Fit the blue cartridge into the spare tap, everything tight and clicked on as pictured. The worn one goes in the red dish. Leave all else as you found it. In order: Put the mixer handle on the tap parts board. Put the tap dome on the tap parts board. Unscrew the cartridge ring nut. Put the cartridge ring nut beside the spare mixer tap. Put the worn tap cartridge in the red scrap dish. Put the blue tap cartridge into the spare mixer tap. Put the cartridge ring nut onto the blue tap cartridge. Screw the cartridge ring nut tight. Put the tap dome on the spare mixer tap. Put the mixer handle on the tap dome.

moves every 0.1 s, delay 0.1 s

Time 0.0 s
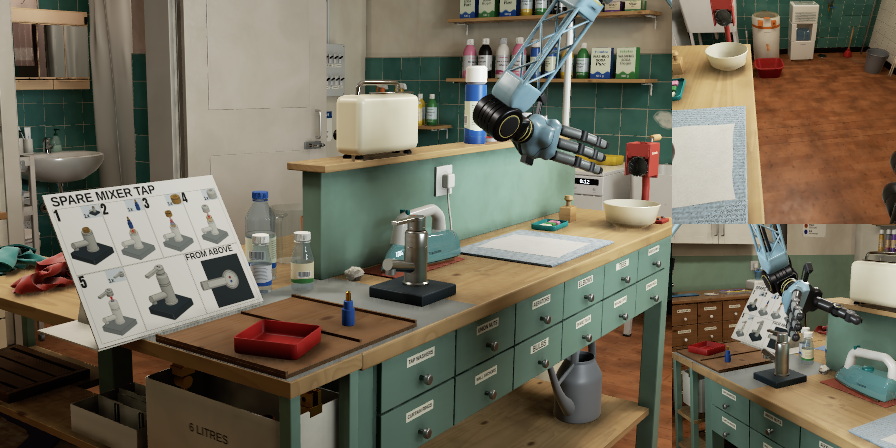C510 R637544765570534563566502425153t500408676i530590678m500590678r470590678e657430702

hold
Ri500503499r500503499
Ri500513494r500513494
Ri500520490r500520490
Ri500527483r500527483
Ri500521485r500521485
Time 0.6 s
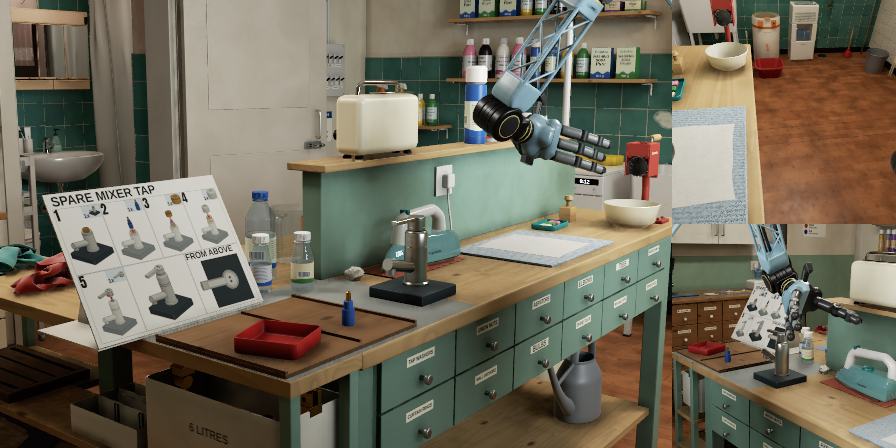C510 R637544765570533563566502425153t500408676i530606671m500590678r470606671e657430702

Ri500514489r500514489
Ri500507494r500507494
hold
hold
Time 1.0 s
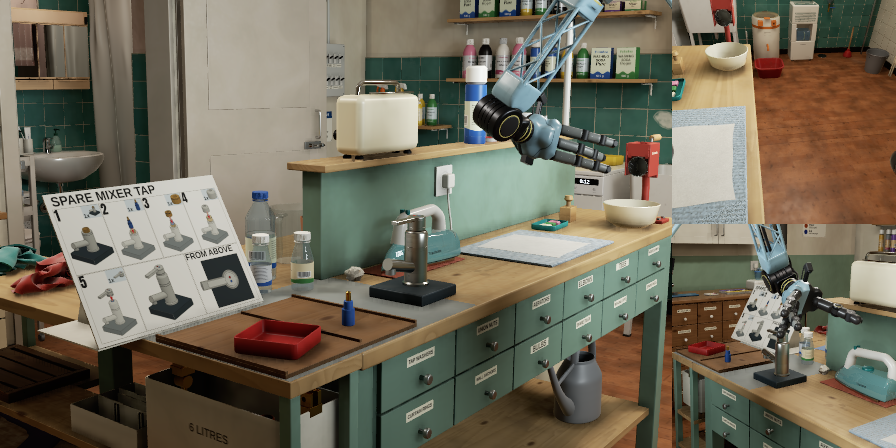C510 R637544765570533563566502425153t500407676i530624658m500590678r470624658e657430702

R497500498501502503500t500504500m500497500
R492500496501505507500t500507500m500493500
R485500493502509511500t500510500m500490500
R479501490504512516500t500510499m500490499
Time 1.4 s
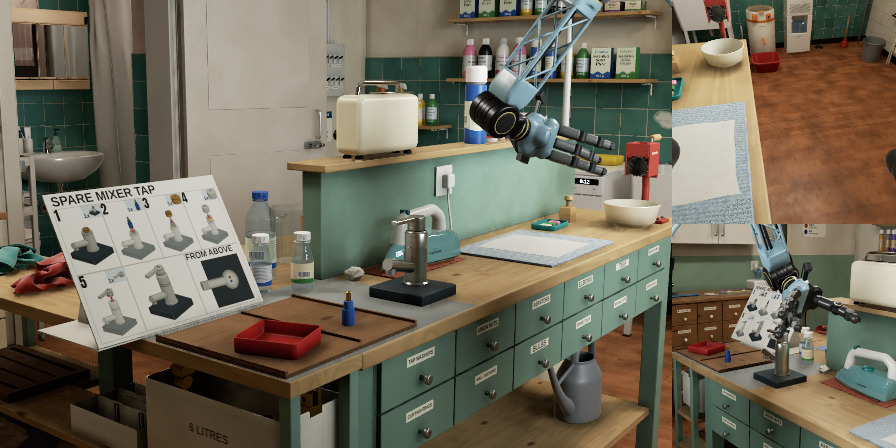C510 R634544764571537559562507422148t500413676i530624657m500584679r470624657e657430702

R476502488505515518500t500509499m500490499
R476501488504516518500t500508500m500490500
R476501489504517518500t500507500m500490500
R476501489505518517500t500506500m500489500
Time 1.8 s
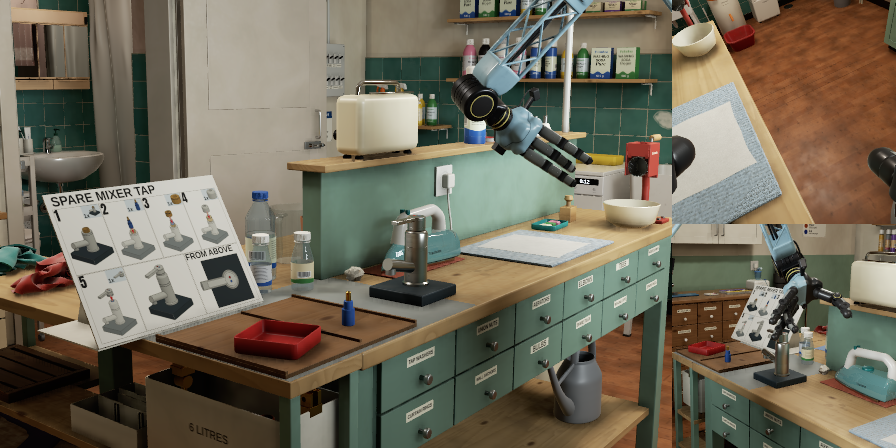C510 R624545758572552547538527411124t500424676i530624657m500571678r470624657e656431701

R476501489505518516500t500507500m500489500
R477502489504518516500t500507500m500489500
R478502489504519515500t500508499m500489500
R478501489505520515500t500508500m500489500
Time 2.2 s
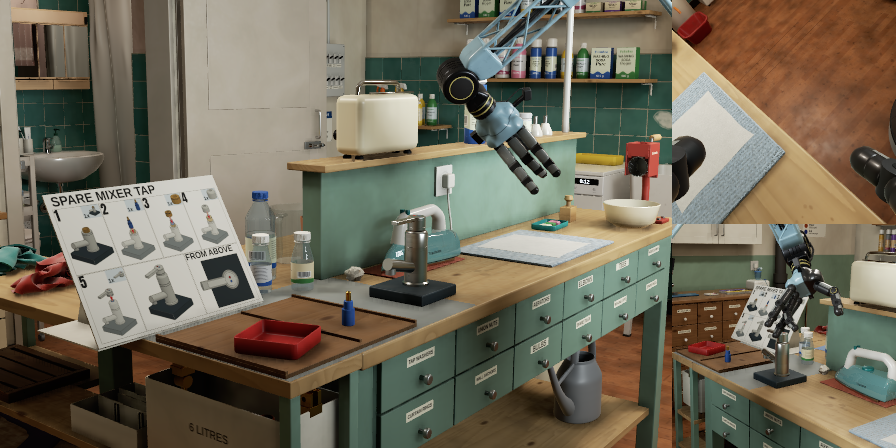C510 R613546753568566532505539408103t500431676i530624657m500558678r470624657e655432701

R477502489505520515500t500509500m500489500
R478502489504520514500t500509500m500488500
R479502489504520513500t500510500m500495500
R479502489504520513500t500509500m500495500
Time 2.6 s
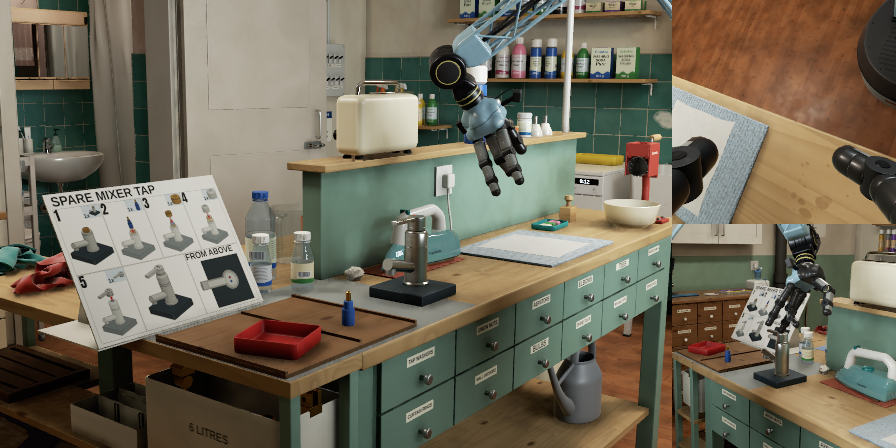C510 R603547748561578517468544416080t500441676i530624657m500544678r470624657e653432701

R479501489504521513500t500509500m500496500
R479501490504521513500t500509500
R479502490503521512500t500510500
R479502489503522511500t500503499i500499501m500493499r500499501e504499503
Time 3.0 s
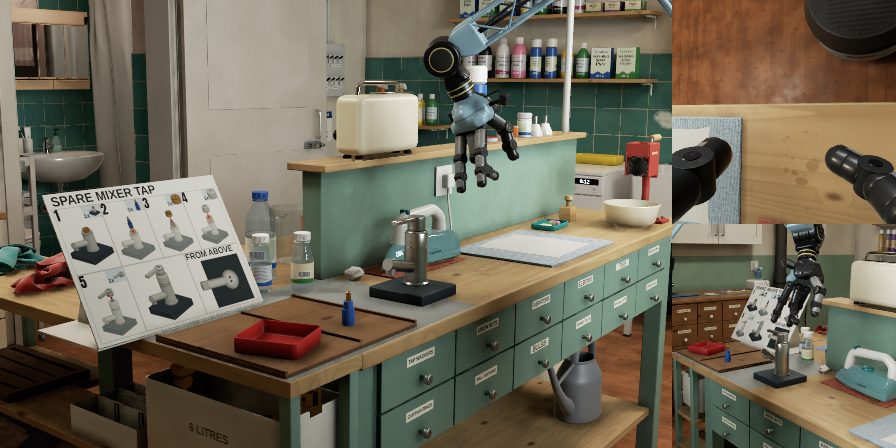C510 R593548743549587506437540434066t500451676i530624657m500540678r470624657e653432701

R480502489503522511500t500511498i500495505m500480496r500495505e504499502
R480502490502522511500t500502500i500501500m500501500r500501500
R480502489501522511500t500504500i500501499m500501500r500501499
R480502489501523511500t500500501m500511502
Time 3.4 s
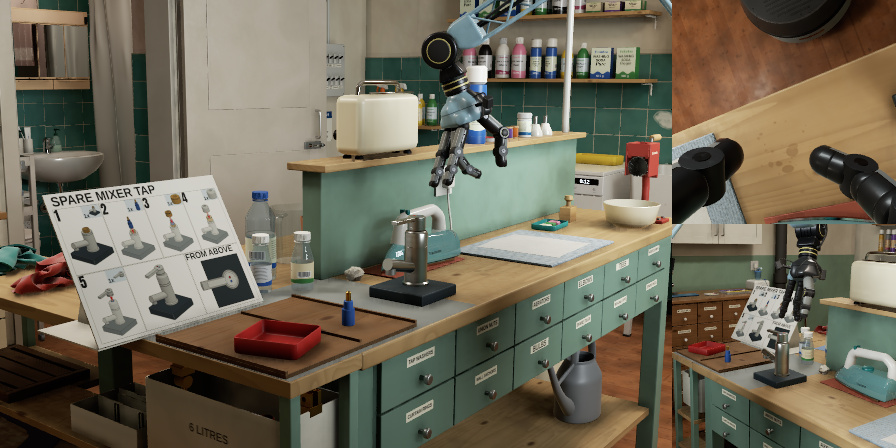C510 R583549738535594496413531461051t500458675i530623658m500532677r470623658e654432701

R480502489501523510500i500502498r500502498
R480501489501523510500
R480502489500523509500i500504496r500504496
R481502489499523509500
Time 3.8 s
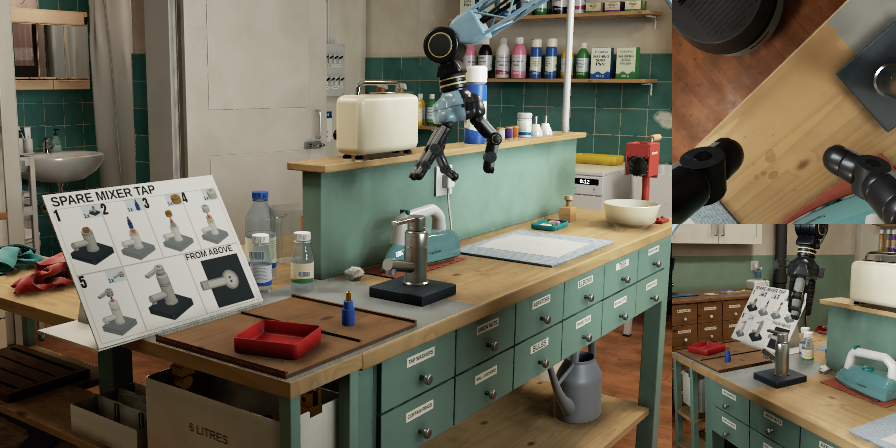C510 R574549733518598488402518495058t500458676i530622659m500539678r470622659e655430699

R481503489499523509500
R481502489499523509500r500504496
R480502489498523509500i500503497r500503497
R480503489498523509500
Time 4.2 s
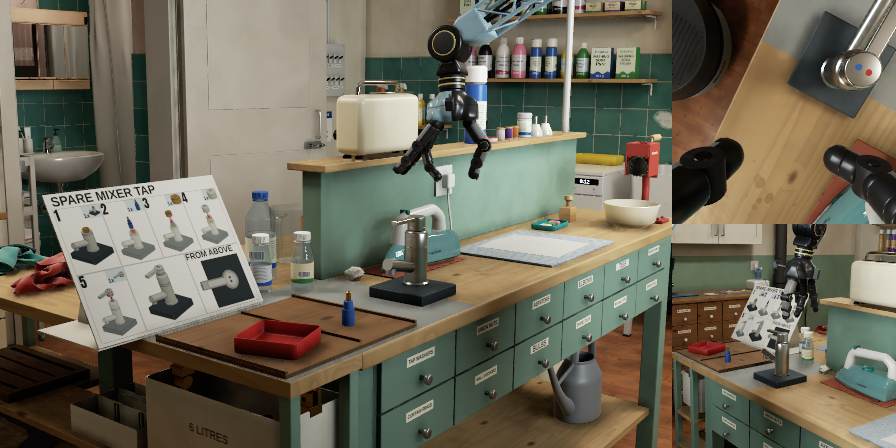C510 R565550728501599483405506529058t500458676i530622660m500539678r470622660e657428697

R481503489497523508500i500503497
R481502488497523508500
R481503488496523508500
R481504488495523508500i500503497
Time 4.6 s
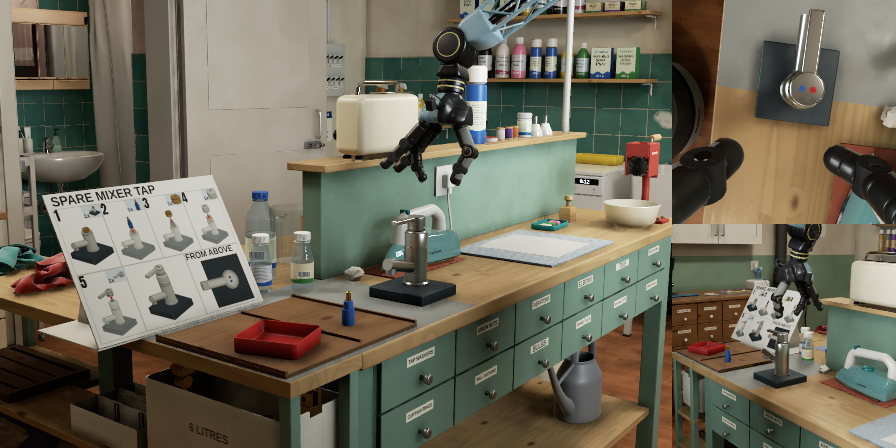C510 R555552723484597482420498560058t500458676i530621660m500539678r470621660e658427695

R482508490495522508500r500503497
R484513491495519507500
R488519493496514505500i500503497
R494522495498507503500r500503497
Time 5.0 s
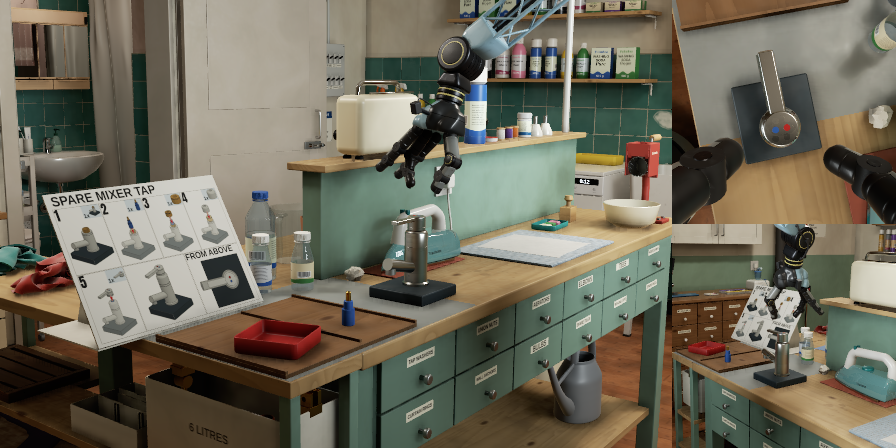C510 R547556719469593482443497582058t500458676i530620661m500539678r470620661e657426693

R498517498499503502500i500503497
Ri500503497
R501501500i500506494r500503497
hold
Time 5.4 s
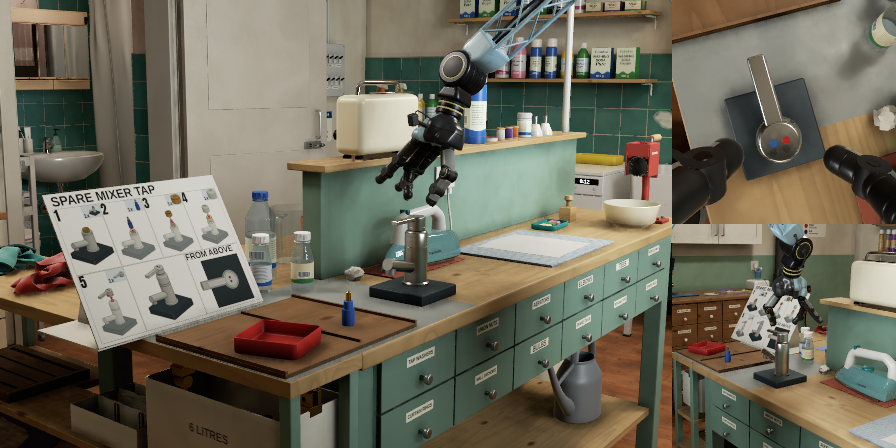C510 R546561718466592482447497585058t500458676i530618663m500539678r470619662e655428695

Rr500506495
R499504499t500504500m500496500
R496511497500501500500t500504499i500505495m500494499r500505495
R495519497500502500500t500513497i500502498m500480495r500499500
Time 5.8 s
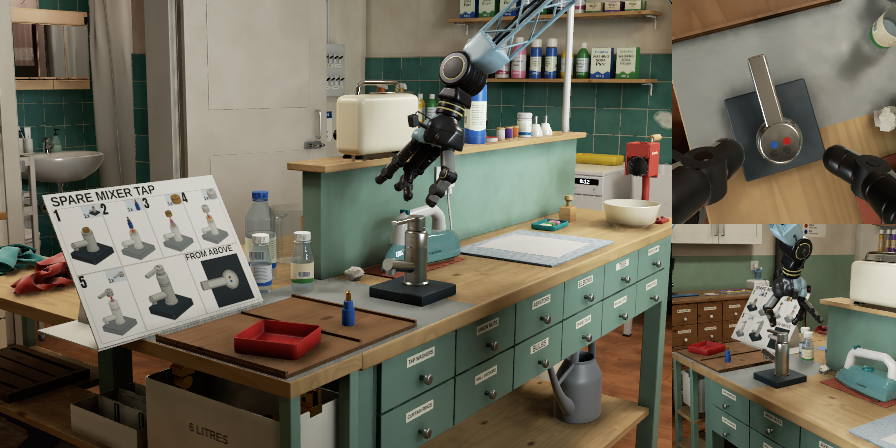C510 R546563718466592482447497585055t500460676i530619662m500538678r470623659e655428695

R496524497500502500500t500502500i500506495m500499500r500502498
R498523499i500505496
R499517500r500505496
R500510500i500503497r500505496
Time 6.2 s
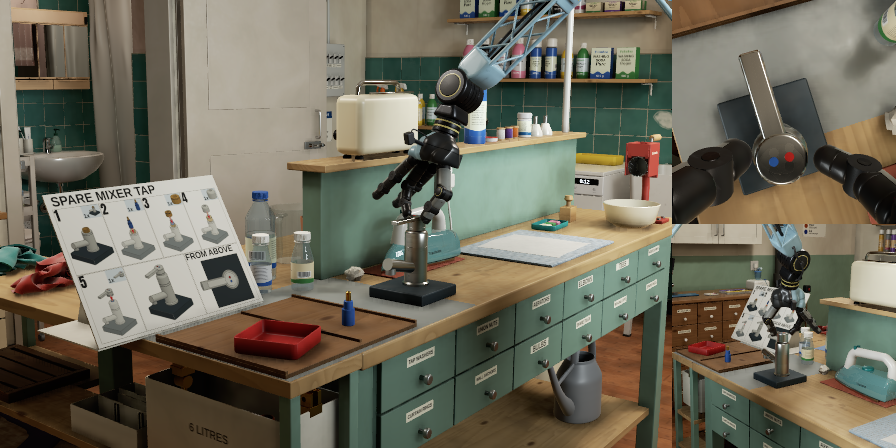C510 R544572717466593483449497586046t500464675i530622659m500533678r470621660e651432698

hold
Rt500499500i500502498r500502498
Ri500504496r500502498
Rt500501500i500503497
Rt500504500m500497500r500502498
Rt500505500m500496500
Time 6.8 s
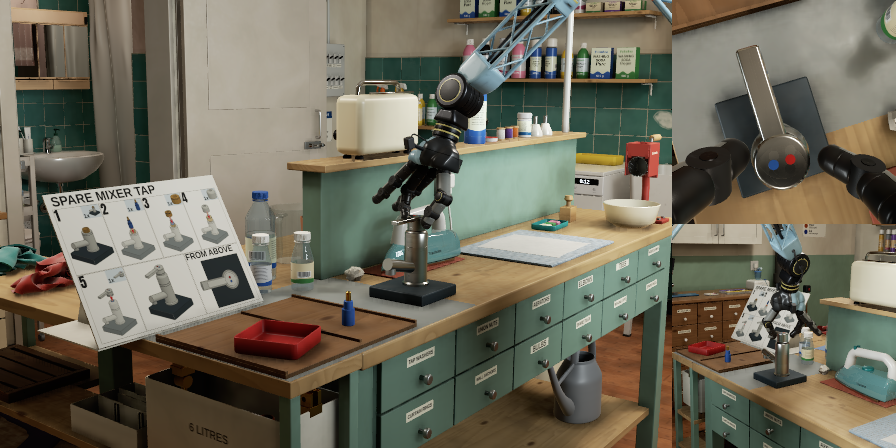C510 R544574717466592483449497586049t500463676i530621660m500535678r470623659e650433699

Rt500505500m500496500
Rt500505500m500496500
Rt500499500m500496500
Rt500499500m500496500
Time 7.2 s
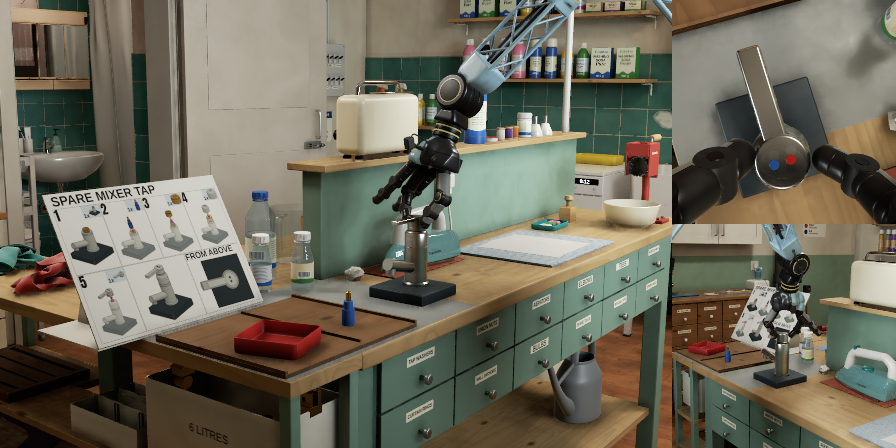C510 R544574717466592483449497586040t500468676i530621661m500530678r470622660e650433699

Rm500496500
Rm500496500
Rt500501500m500499500
Rt500512497i500502498m500485495r500501499
Rt500521493i500498501m500471488r500497502
Rt500527490i500495504m500462482r500493505
R500498500i500494505r500493506
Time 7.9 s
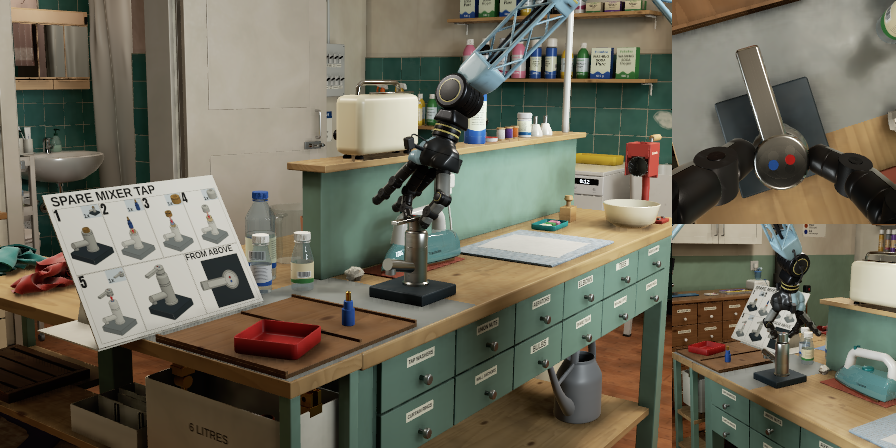C510 R544574717466593483449497586034t500469675i530618663m500526677r470620661e649433699

R501496501t500526490i500495503m500462482r500495503
R501495501i500496502r500498502
R501494501i500497502r500497502
R500497500t500525491i500492505r500493504
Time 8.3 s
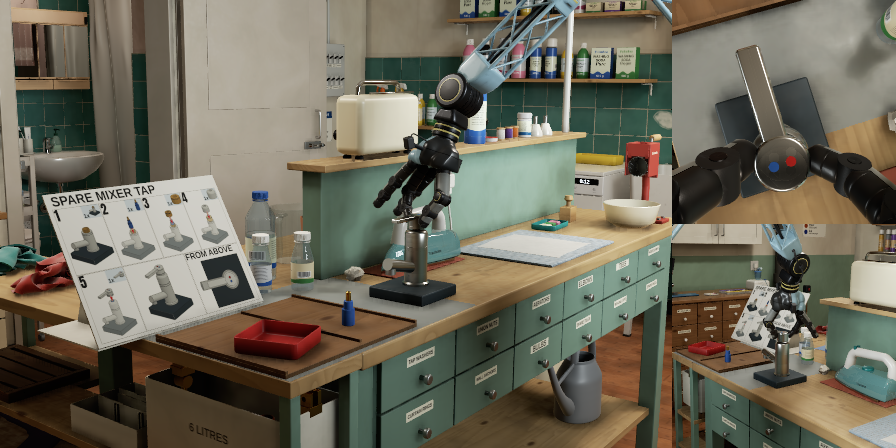C510 R544573717466592483449497586032t500470675i530609669m500525677r470610669e650433699

R500499500
R500499500i500495503
R501498500i500497501r500495502
hold
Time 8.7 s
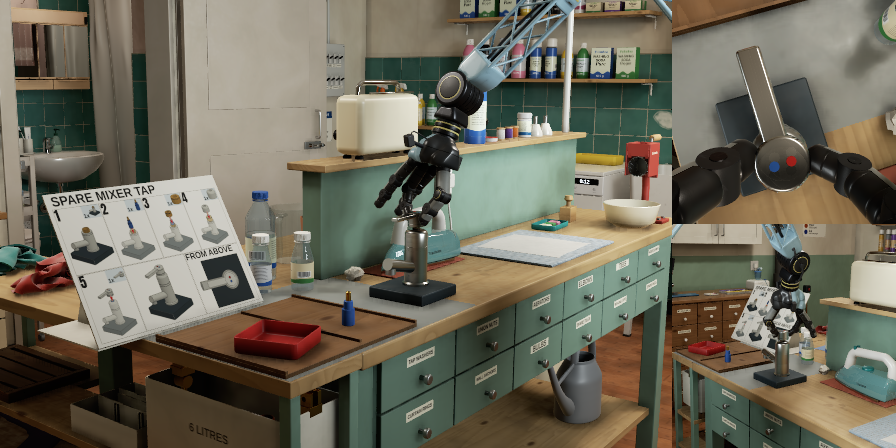C510 R544572717466592483449497586032t500470675i530603673m500525677r470603673e650433698

Ri500498501r500495502
Ri500496502r500495502
hold
hold
R500495500
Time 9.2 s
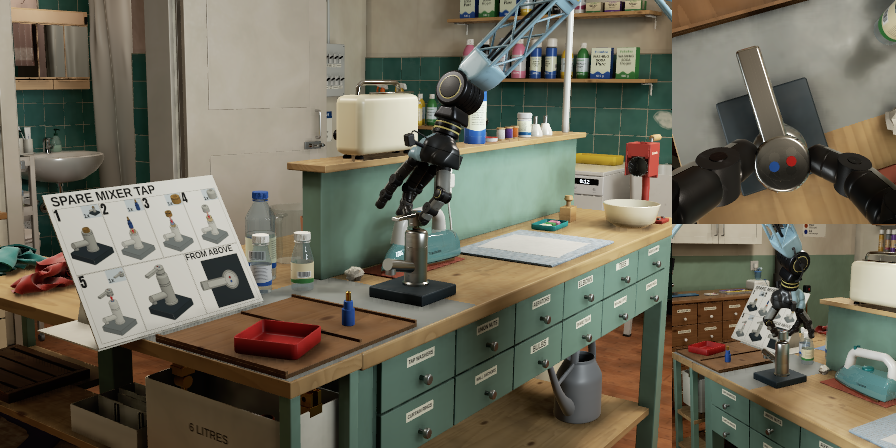C510 R544572717466592483449497586032t500470675i530598675m500525677r470595676e650433698

R500487500i500498501
R497477497500502500500
R492468493500504500500
R484476486501508499500e499492481
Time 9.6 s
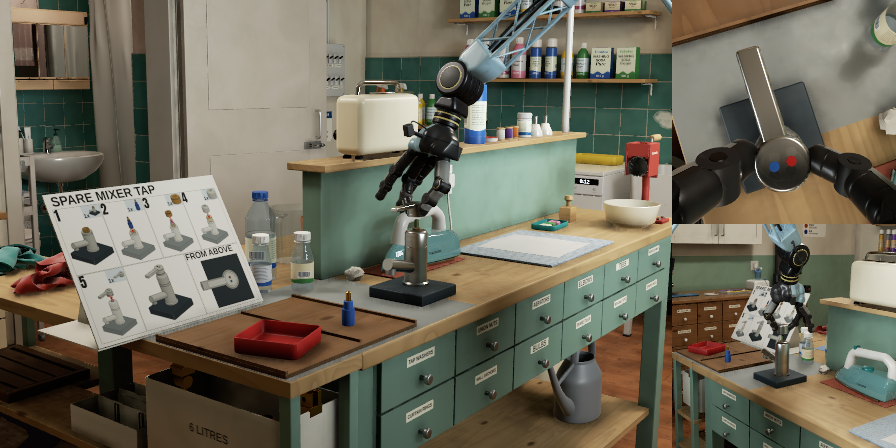C510 R543565716465592484451497587032t500470675i530596676m500525677r470595676e652430696

R476496479501512498500
R469512475501515498500
R467518473501516499500e470511478
R467520472501516500500e471513483
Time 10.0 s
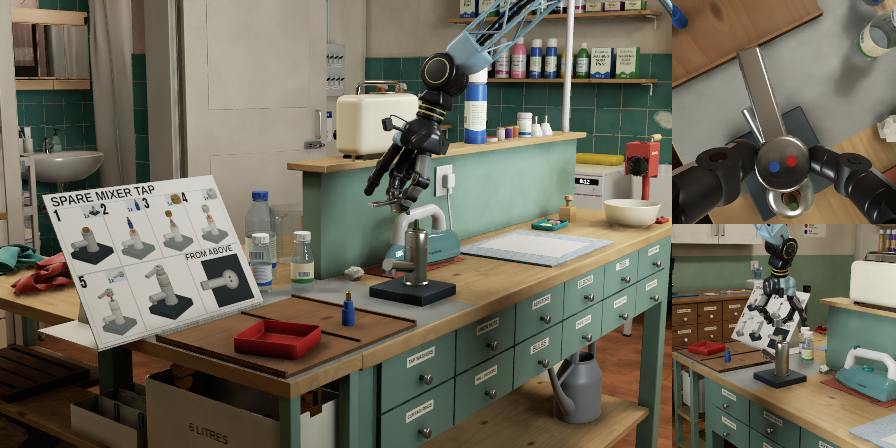C510 R532564707466593491468497595031t500470675i530596676m500525677r470595676e646430687

R466521473501517500500e471515483
R465523471501518501500e469518480
R464523469502519501500e468519476
R465522469502518502500e468521473
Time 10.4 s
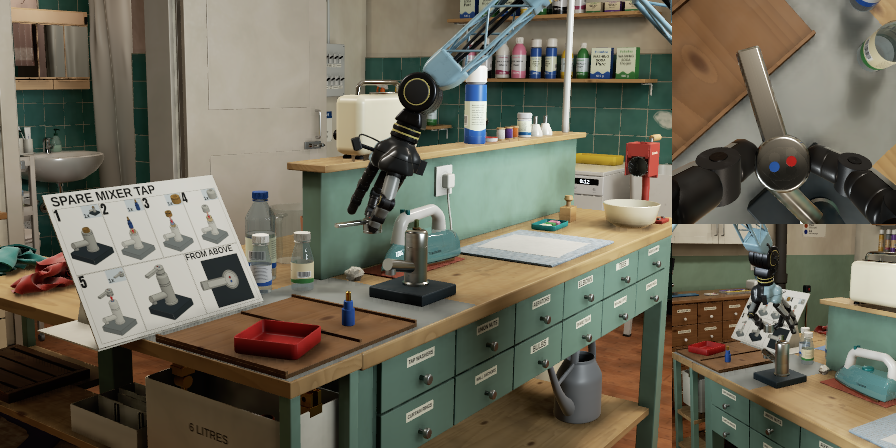C510 R518574696465594500493497600031t500470675i530596676m500525677r470595676e633437679

R466521471501517502500e469521472
R467521473501516503500e471522470
R468520474501516503500e471524462
R468521473501516503500e471526455
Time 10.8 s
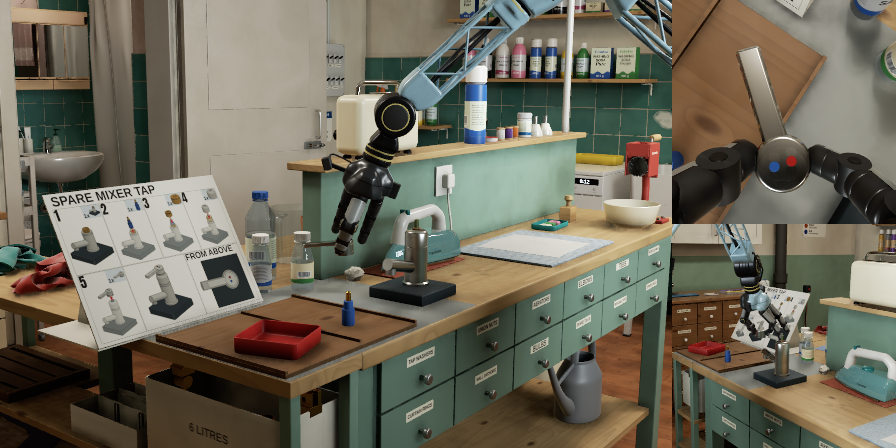C510 R503583684464593510518496598031t500470675i530596676m500525677r470595676e620446668

R468524473501516504500e472530453
R471530475502515504500e472535454
R478536481502511503500
R487537489501506502500
